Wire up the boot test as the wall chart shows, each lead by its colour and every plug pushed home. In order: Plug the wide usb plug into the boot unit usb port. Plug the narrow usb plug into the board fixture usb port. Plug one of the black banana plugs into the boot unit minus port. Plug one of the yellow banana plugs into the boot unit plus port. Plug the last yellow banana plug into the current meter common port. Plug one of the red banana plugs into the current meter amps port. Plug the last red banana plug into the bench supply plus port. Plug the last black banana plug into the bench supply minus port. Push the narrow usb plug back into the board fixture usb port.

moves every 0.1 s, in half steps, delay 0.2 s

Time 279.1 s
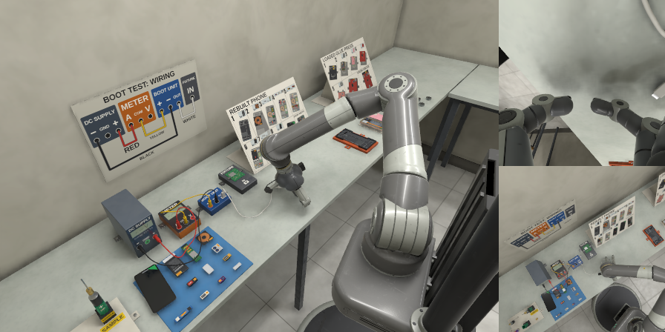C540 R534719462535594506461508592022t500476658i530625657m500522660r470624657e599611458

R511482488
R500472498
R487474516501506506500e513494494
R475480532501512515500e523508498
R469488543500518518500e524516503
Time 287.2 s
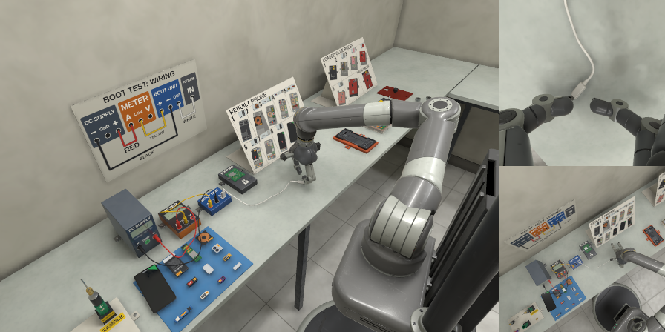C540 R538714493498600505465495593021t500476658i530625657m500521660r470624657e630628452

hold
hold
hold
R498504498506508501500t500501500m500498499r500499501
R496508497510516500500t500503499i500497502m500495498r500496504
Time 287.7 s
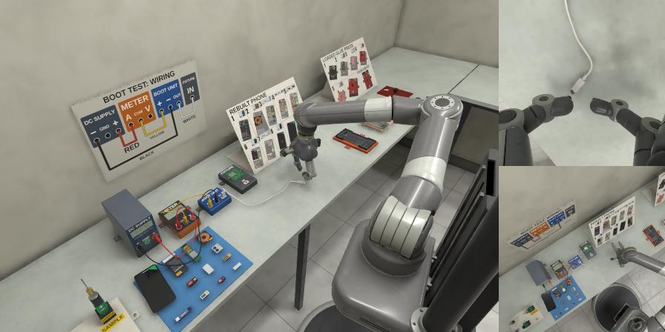C540 R538712493498600504465495593021t500476658i530625657m500521660r470625657e630627452

R496508497514522501500t500501500i500499500m500498499r500499500
R494508497516526501500t500503499i500497503m500495498r500497503
R495506495518528501500t500500501i500502498m500502502r500502498e493476497
R495506495520530502500
R494506497520530502500i500501499m500503502
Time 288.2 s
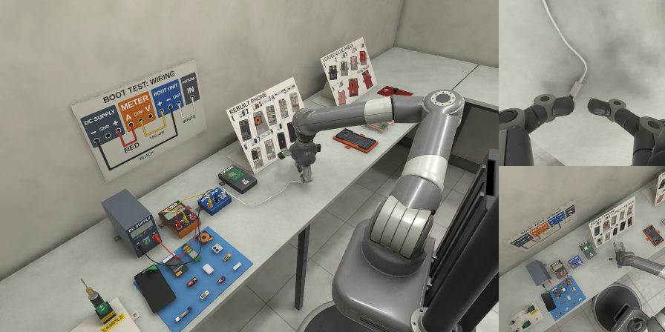C540 R537714492500598518486482597015t500479657i530624658m500517658r470623658e628622451

R494506497518528501500i500505496r500503497
R493506497518528501500i500505496e473474503
R494508497518528501500i500503497e466478506
R494514497515524499500e461482511
R494520497512518500500
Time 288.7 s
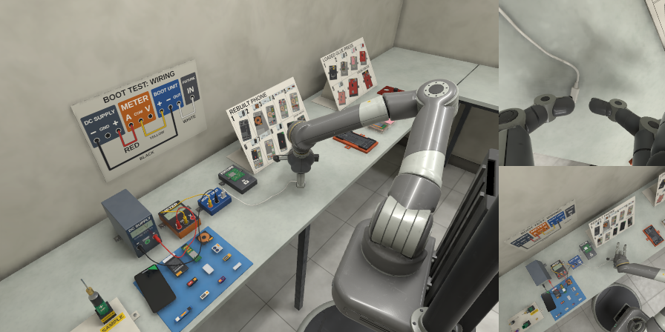C540 R536716492506593535514464592018t500478658i530625657m500520660r470622660e621613451

R498522498506510501500i500503497r500504496
R500520498
R500518500
R500514500r500504496
hold
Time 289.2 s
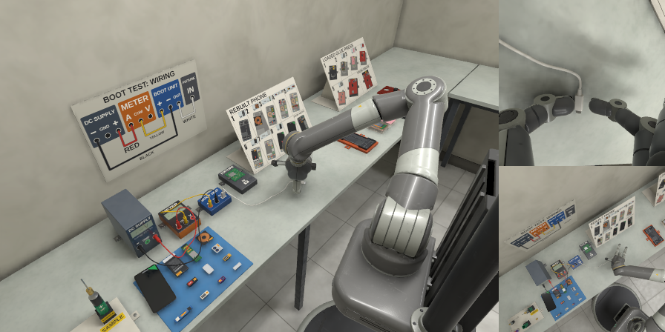C540 R535721491509592539522460589018t500478658i530622659m500520660r470622660e616614454

R502508502502500498500t500504501i500502498m500495500r500503497
Rt500504501
Rt500504501m500495500
Rt500504501i500503497m500495500
Rt500503501m500495500
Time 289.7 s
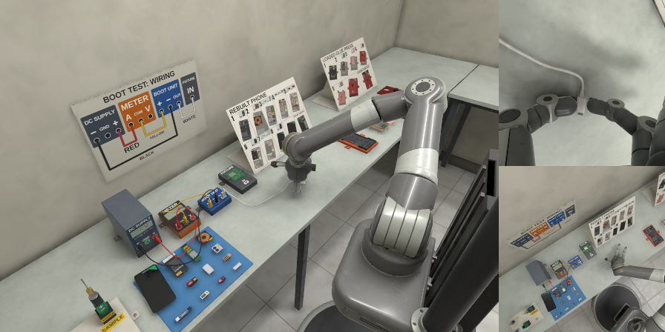C540 R535721491509592539522460589009t500483657i530621660m500515660r470621660e616614454

Rt500503501m500495500
Rt500504500m500494500
R502504502t500504500
Rt500504500m500500499
R500496500t500502498m500494496r500503497
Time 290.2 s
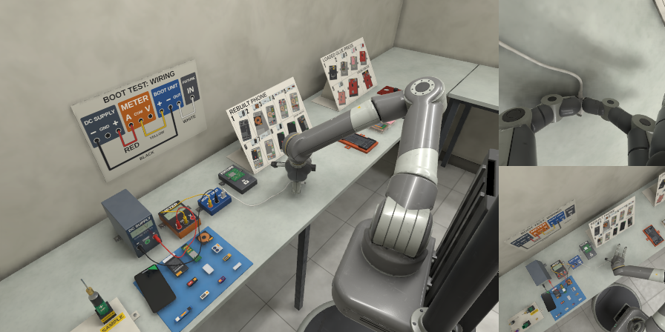C540 R535722491510591539522460589000t500488658i530621660m500510661r470621660e616614454

R500490500t500507495i500500499m500483489r500500499e505498497
R500484500t500513490i500497503m500474482r500497503
R502482500t500515490i500494505m500474481r500494505
R500476500i500493505m500474481r500494505
R500470500i500493505m500475482r500493505
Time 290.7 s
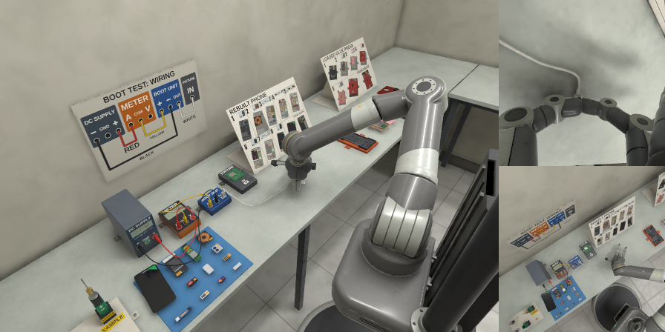C540 R535719492510591540522459589000t500490656i530617664m500506659r470617664e616612453

R500466500i500494504r500494504e504482489
R500470500i500494504r500496503e506486491
R500482500t500511493i500492505m500479486r500492505
Rt500507495i500492505m500485490r500492505
Rt500503497i500492505m500491494r500492505
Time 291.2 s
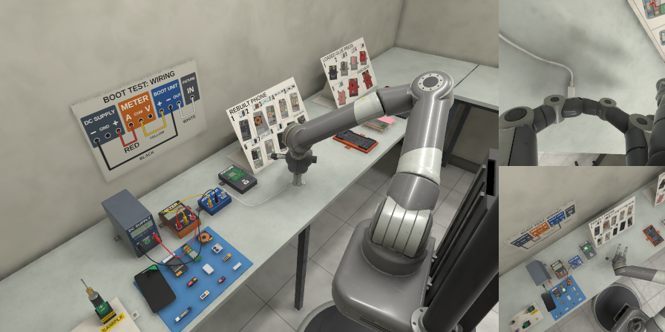C540 R535711491510591540522459589000t500490656i530607671m500506659r470609670e617607450

Rt500499499i500491505m500497497r500492505
R500500500498500500500t500498500m500500499r500493504
R500502502494500501500t500495501i500503498m500505500r500502499
R500506502489502504500t500489501i500512493m500512501r500512493
R500508502487502504500t500486502i500521486m500516501r500521486
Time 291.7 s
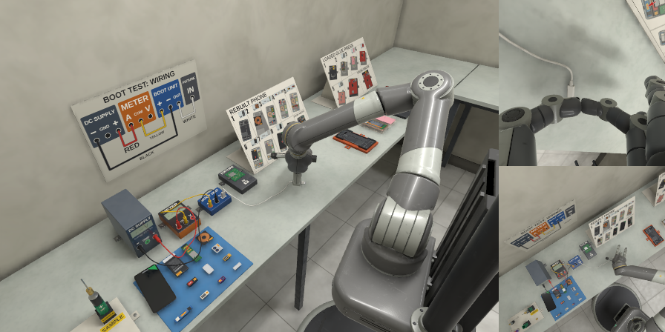C540 R535711491510592538522461589000t500487656i530597677m500508659r470598676e618608450

R500508502485500503500t500489501i500517488
R499510504485500505500t500494501
R499510504485502505500t500498500i500511491m500502500r500505496
R501508504485502503500r500505495
R500512502487500504500t500501500m500499500r500505495
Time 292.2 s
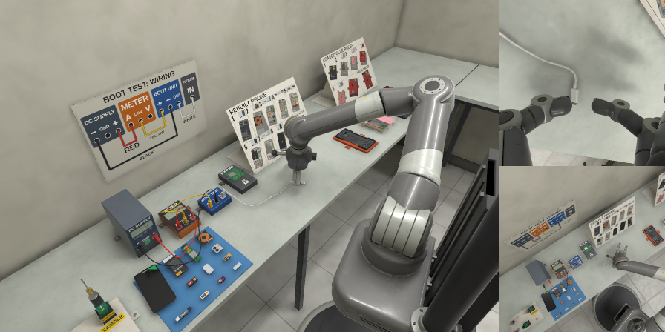C540 R535714492506597524524475594026t500474657i530619662m500524660r470618663e620613451

R500530502e506532511
R502544500498500500500r500507494e501536515
R500538500m500499500r500507494
R498526500t500501500m500499500
R500518498
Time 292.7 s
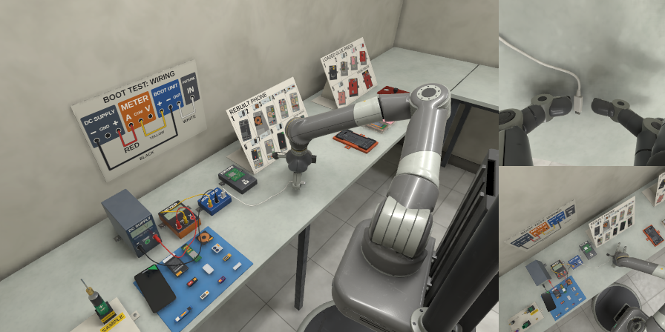C540 R535722492505598518525481595024t500475657i530624657m500523660r470622660e621620454

R500514500
Rt500504501m500495500
hold
hold
Rt500503501m500495500
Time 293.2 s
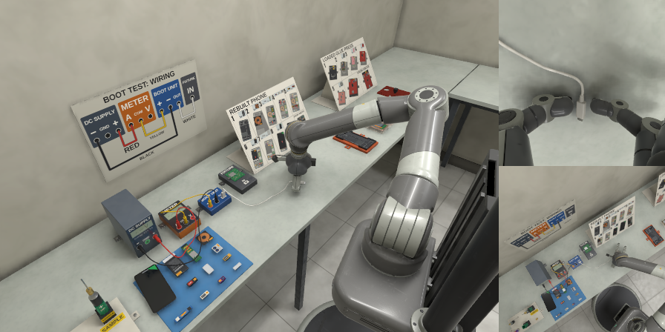C540 R534724492504598517524483595018t500478656i530624657m500519660r470625657e620621455

Rt500503501m500495500
hold
R503510505t500503501m500495500
Rt500503501m500495500
Rt500503501m500500501
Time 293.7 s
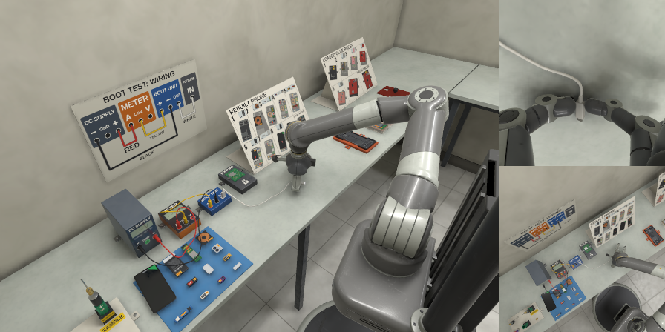C540 R534724492504598517524482595009t500481657i530624657m500513660r470625657e620621455

Rt500501500i500498502m500496497r500499501
R503506505i500496503r500497502
R503500505r500497503
R504492503t500502500m500495498
R502486500i500497502r500496503
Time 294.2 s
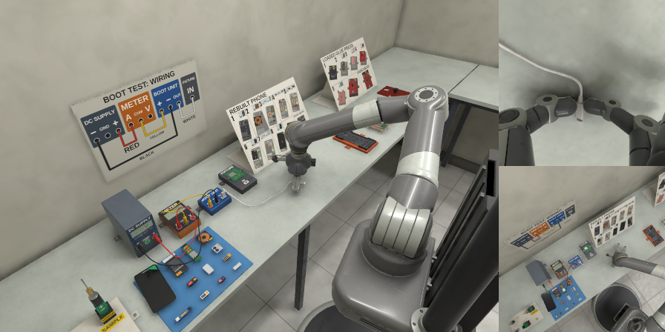C540 R535724492505598518525482595007t500481656i530621660m500511659r470622659e620621455

R500480500t500503500i500497502r500497502
R498472500500500500500t500504498i500497503m500497499r500498502e503488494
R500466500t500505498i500497503m500496499r500497502e503486493
R500466500t500505497m500495498r500496503e504482491
R500474500t500506497i500497502m500494498r500499501
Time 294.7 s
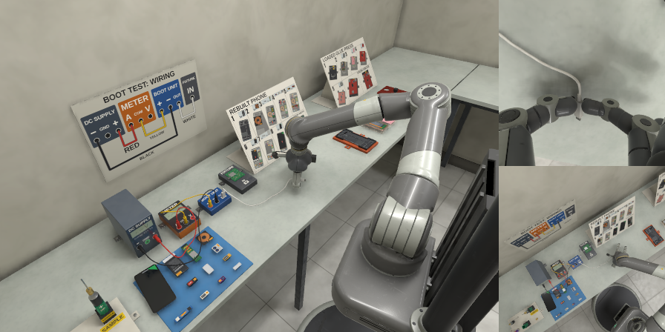C540 R535718492505598518525481595005t500482658i530618663m500510659r470620661e621617453

Rm500493497r500503497
Rt500507496i500498502m500492497r500506496
Rt500508496i500498502m500491497
Ri500497502m500491496r500497502
R500494500t500509495i500501499m500490496r500495503
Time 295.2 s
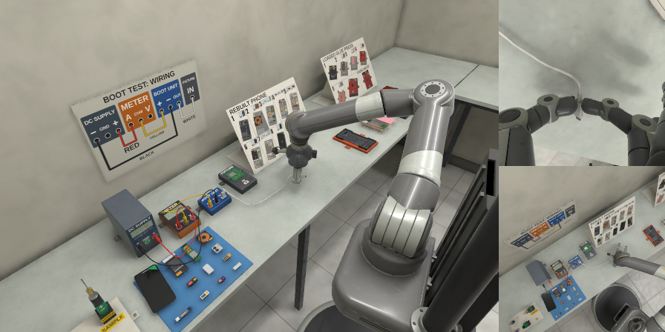C540 R535714492505598518525481595004t500482658i530615665m500509659r470617663e621615452

R500482502t500510494i500501499m500489495
R499468506499500504500i500499501m500489494r500495503
R500456512497500507500
R501448516493498513500t500511493m500488494r500496503e527502485
R500444520490498520500t500512492i500499500m500487493e542518484
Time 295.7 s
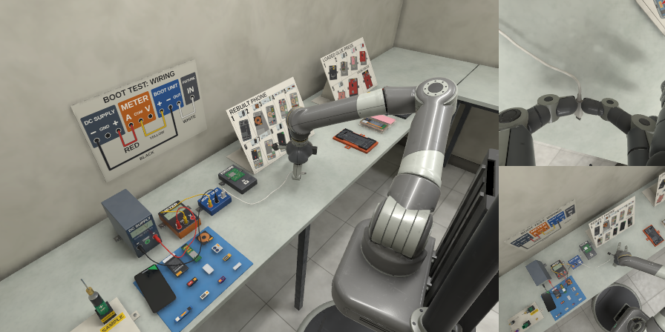C540 R535708494502598517525483595004t500482659i530613667m500509659r470611667e623613450

R499446524485498526500e545530486
R499452526484496530500m500486492r500497502e545542490
R499460526484496531500t500513491i500496502m500485492e542552494
R501466527484496531500i500494504r500497502e535558499
R501470529484496531500t500514490i500494504m500484491
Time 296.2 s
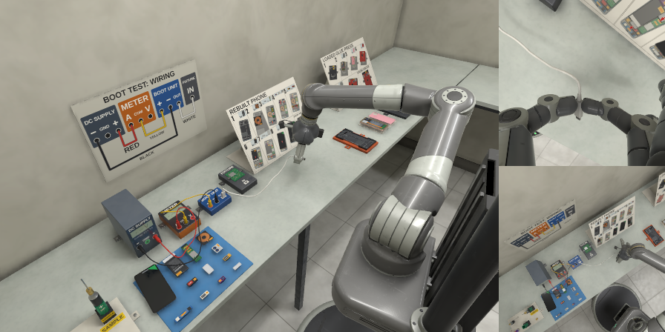C540 R534693500477597504524501597004t500482659i530611668m500509659r470607670e634622447

R498474530484496531500
R498480532486496532500t500515489i500497502m500483490r500498501
R497484534486496530500
R498488532488498522500t500516489i500497501m500482490r500497501
R497494528493500515500
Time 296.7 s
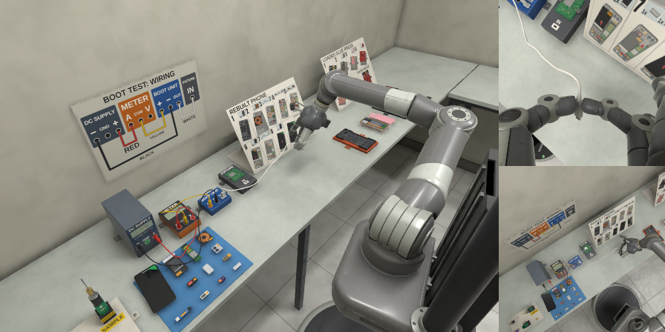C540 R533686508450586489516522596004t500482659i530604672m500509659r470604672e639638448

R498498522496500509500t500517488i500497501m500480489r500497501
R499498516
R498498510t500517487i500498501m500479488r500498501
hold
Rt500518486i500497502m500478487r500497502
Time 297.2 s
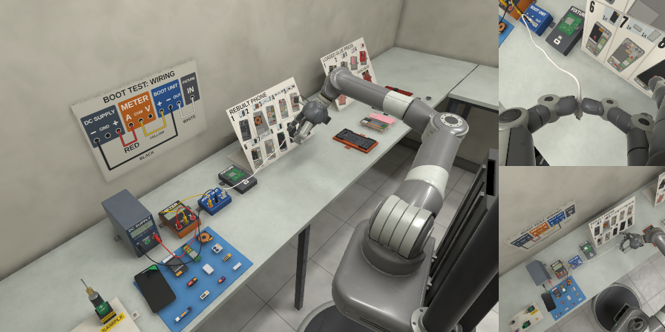C540 R532685514443581485514527595003t500482659i530601673m500509660r470600673e637642451

hold
Rt500519485i500497502m500477486r500497502
R502500500
R506498503t500520484i500497501r500497501
R509496506
R511496506
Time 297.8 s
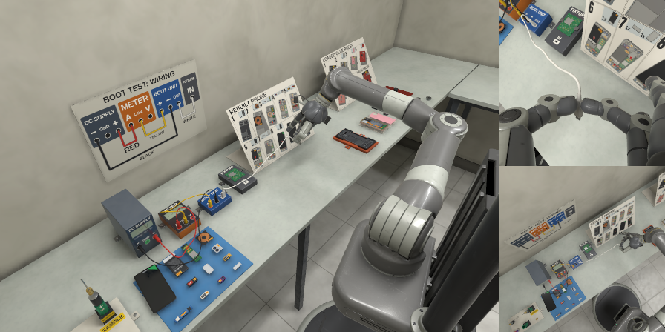C540 R533685514443581485514527595003t500482659i530597675m500509660r470597675e637642451

R509496506
R507496503
R506498503
hold
hold
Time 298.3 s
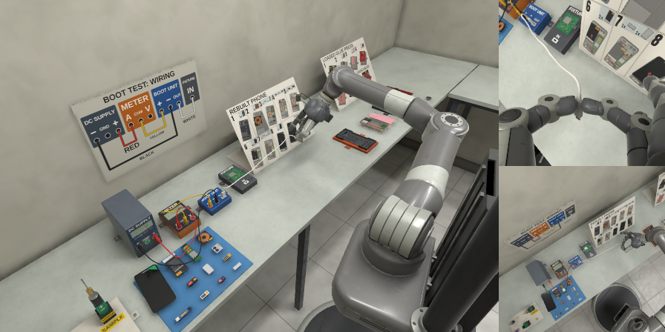C540 R535684515443581485514527595003t500482659i530595676m500509660r470595676e637641450

hold
R501494496502496502500
R502488492506492503500
R500482488509486506500
R499476485511482508500e506530499
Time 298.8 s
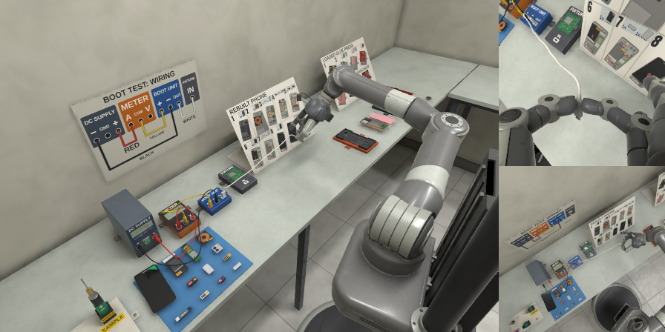C540 R535683515443581485511525596003t500482659i530595676m500509660r470595676e638642450

R500470482514478511500e506544501
R498466477516476511500t500520483m500478487e509534496
R497464475516476511500e507522495
R495464475516474513500
R495466475516474513500
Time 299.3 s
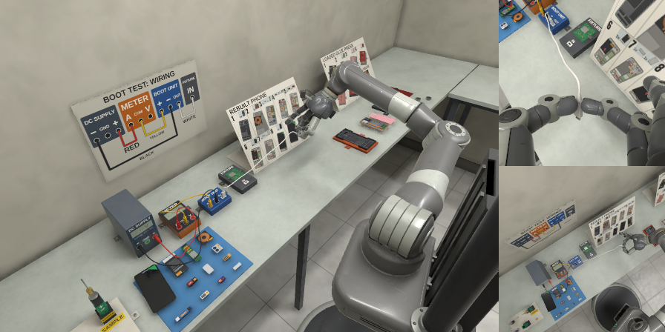C540 R535674509438577484489511599003t500482659i530595676m500509660r470595676e640650449

R495466475516474511500
R492470476514478511500
R494476480513482509500
R497484485509486506500
R496486489505490505500
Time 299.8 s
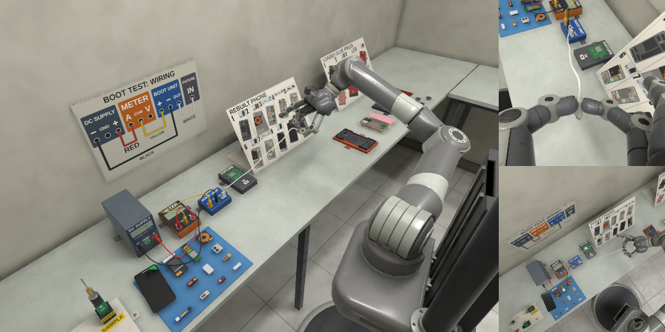C540 R533666503434573482467494594003t500483659i530595676m500509660r470595676e641653449

R497494495502494502500t500520482m500478488
hold
hold
R502498500
R504496501
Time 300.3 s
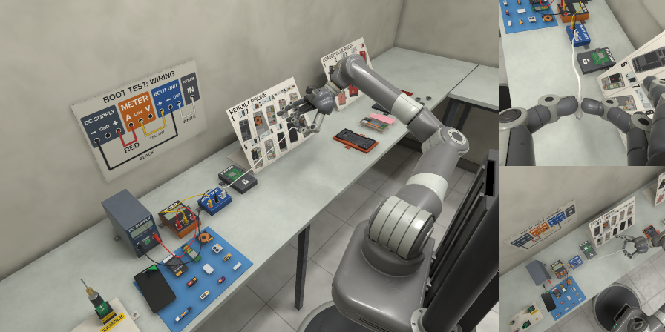C540 R533664501434572480462491592003t500483659i530595676m500509660r470595676e640654449

R504496501
R504498501
hold
hold
R500498500m500478489
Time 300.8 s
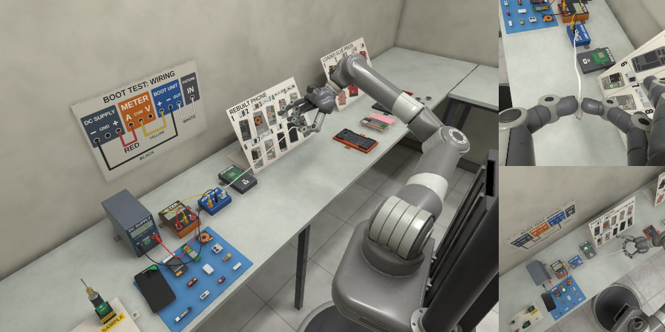C540 R533664502434572480462491592003t500483659i530595676m500509660r470595676e641653449

Re491530506
Re491530506
hold
hold
hold
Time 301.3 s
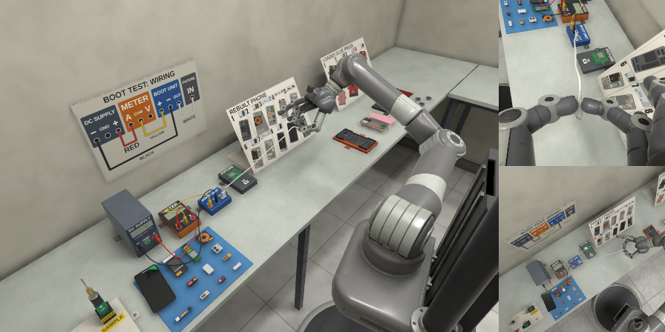C540 R533663502433572480462491592003t500483659i530595676m500509660r470595676e639657450

hold
R500512498
R501528496500502498500
R501542494502508492500t500521481m500479490
R502552490503514484500
R500556488504520478500e514504489
